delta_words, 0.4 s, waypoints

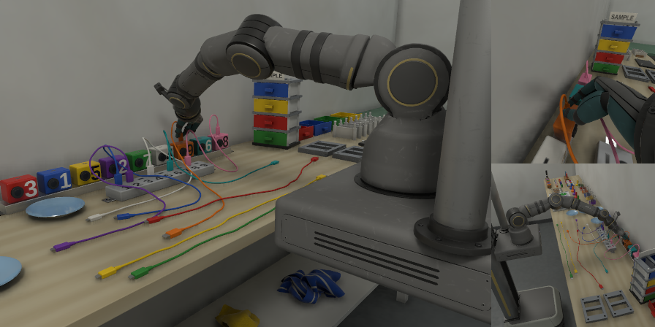R -177 239 1180, -50 76 41, 64 0 77, 1, tips 14 29 104, 14 48 105, 6 37 54. Base. Camera 326, 0 26 96, 100 0 0

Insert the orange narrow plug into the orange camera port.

R right 3 down 7 near 2 tipaway 0 close 1t502528487i504474486m500500500 B500500500
